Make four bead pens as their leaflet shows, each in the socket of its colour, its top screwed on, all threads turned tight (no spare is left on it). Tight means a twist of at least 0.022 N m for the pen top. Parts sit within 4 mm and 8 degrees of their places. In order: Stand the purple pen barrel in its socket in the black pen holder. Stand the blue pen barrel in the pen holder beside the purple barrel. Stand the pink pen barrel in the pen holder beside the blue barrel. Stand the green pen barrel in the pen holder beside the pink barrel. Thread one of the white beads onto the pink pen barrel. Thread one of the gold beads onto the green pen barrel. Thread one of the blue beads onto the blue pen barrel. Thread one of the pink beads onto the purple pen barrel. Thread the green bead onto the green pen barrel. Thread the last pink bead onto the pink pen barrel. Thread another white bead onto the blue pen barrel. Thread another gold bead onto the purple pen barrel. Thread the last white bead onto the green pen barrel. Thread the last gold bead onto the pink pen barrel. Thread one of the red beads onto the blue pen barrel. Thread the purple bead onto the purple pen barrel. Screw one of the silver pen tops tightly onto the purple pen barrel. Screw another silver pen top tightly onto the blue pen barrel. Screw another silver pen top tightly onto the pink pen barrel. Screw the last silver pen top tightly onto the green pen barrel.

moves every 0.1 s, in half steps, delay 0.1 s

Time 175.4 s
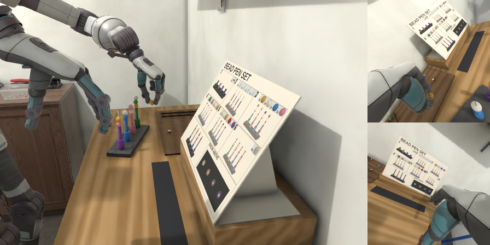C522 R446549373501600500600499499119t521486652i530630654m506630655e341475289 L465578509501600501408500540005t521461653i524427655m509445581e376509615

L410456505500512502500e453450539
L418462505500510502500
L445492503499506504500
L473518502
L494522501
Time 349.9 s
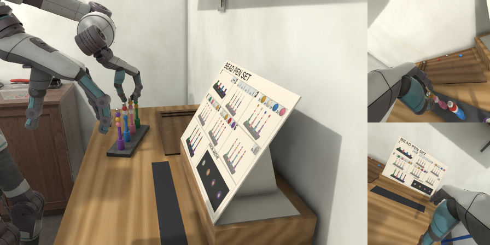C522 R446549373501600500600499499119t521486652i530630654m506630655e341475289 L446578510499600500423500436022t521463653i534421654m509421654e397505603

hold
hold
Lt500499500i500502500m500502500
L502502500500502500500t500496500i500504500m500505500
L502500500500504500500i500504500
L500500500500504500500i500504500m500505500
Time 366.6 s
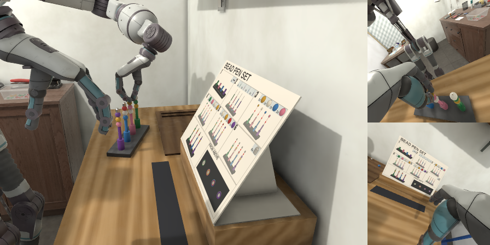C522 R446549373501600500600499499119t521486652i530630654m506630655e341475289 L448578510499600501591500541000t523451653i534429655m509436653e407490599

L498500502498468500500t499491497i499506498m500501499
Lt500490497i499507498m499502499
hold
Lt500494498i499505498m500501500
hold
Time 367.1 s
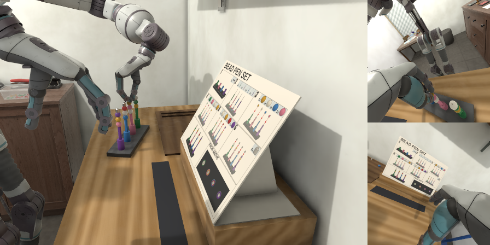C522 R446549373501600500600499499119t521486652i530630654m506630655e341475289 L447578511499600500582500557000t523450653i534429655m508435653e404490602

Li498505498
Lt500496499i499504499
Lt500499500i500501500
L500500500500502500500t500501500i501500500m500499500
L500500500500500500500i500500499
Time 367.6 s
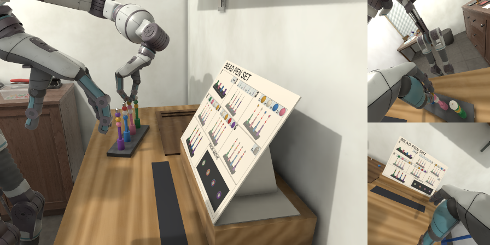C522 R446549373501600500600499499119t521486652i530630654m506630655e341475289 L447578511500600500582500557000t523451653i535428655m509436653e404490602

L500500500500496500500i499499499m500498500
L500500500500498500500t500501500i499499500m500498500
Lt500503500i500497500m500495500
Lt499508500i499494500m500489501
Lt499511500i500490499m500484501
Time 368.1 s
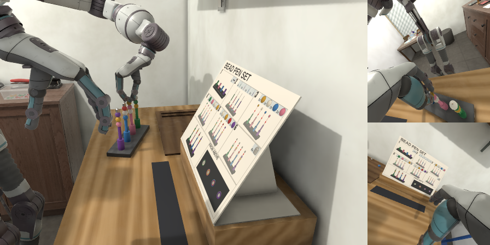C522 R446549373501600500600499499119t521486652i530630654m506630655e341475289 L447578511500600500582500558005t523454653i535425655m509432653e404490602

Li499493500m500489501
Li500499500m500496501
Li499503500
hold
Li500501500
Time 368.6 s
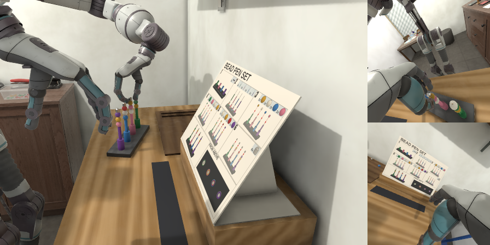C522 R446549373501600500600499499119t521486652i530630654m506630655e341475289 L447578511500600500582500558024t522464653i534420654m509419655e404490602

L500496500
L500472500e502482502
L504446501500496500500
L520446503500476500500
L532470505500452502500
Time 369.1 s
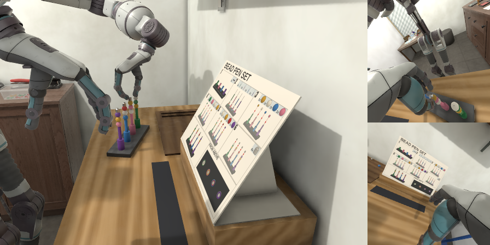C522 R446549373501600500600499499119t521486652i530630654m506630655e341475289 L448571511500600500580500560024t522464653i534420654m509420655e402486604

L543494507500438502500e476496522
L549510508500434502500e476498520
L549520508500434500500e474502520
L550522506498434500500t499500500e472504520
L548522506498434498500e472502520
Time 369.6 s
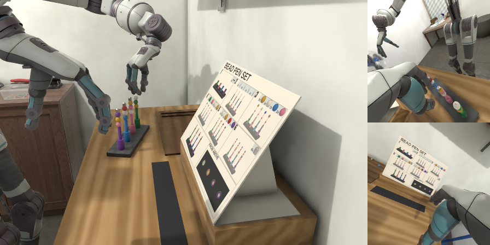C522 R446549373501600500600499499119t521486652i530630654m506630655e341475289 L460571512498600501536500593024t522464653i534420654m509420655e397486609

L547522508498432498500e475500518
L545522507498432498500e477498516
L545524507498434498500e480498513
L548522506498434498500e486494510
L547522508498434498500e493490507
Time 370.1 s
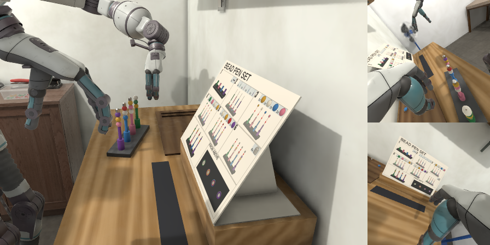C522 R446549373501600500600499499119t521486652i530630654m506630655e341475289 L472577514497600499477500597024t521464653i534420654m509420655e392485612

L543522507498436498500
L544518505498440498500
L542518505498442498500e494524497
L542522505500440498500e487556496
L541522507501438496500e485578493
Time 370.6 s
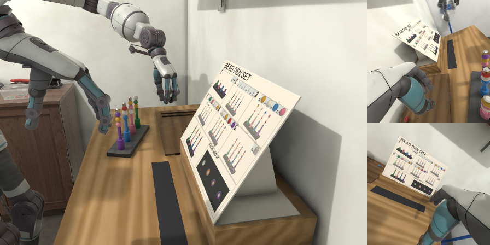C522 R446549373501600500600499499119t521486652i530630654m506630655e341475289 L484582515497600497429500570024t521464653i534420654m509420655e392489611

L543524507501436496500e494574487
L547524508501434496500
L552518506501432496500
L548522506501432496500
L546524506503434496500
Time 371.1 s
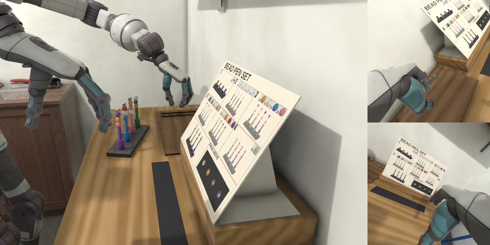C522 R446549373501600500600499499119t521486652i530630654m506630655e341475289 L496588517499600496402500519024t521464653i534420654m509420655e394505605

L548524506503434496500e537544449
L548524504502434498500e544540442
L548522504502432498500e547542435
L546524504502432498500e548544429
L546524504503434496500e549540423
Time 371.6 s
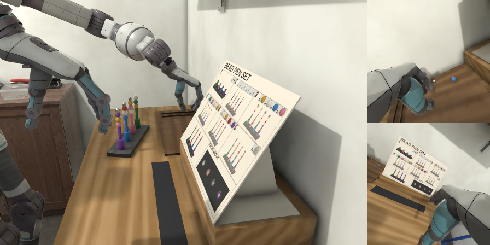C522 R446549373500600500600500499119t521486652i530630654m506630655e341475289 L508593519502600496408500460024t521464653i534420654m509420655e404516591

L548522504505434497500e552536417
L548526506504434499500e553534409
L552530506502432498500e553532401
L556532505502434498500
L558540505502436498500
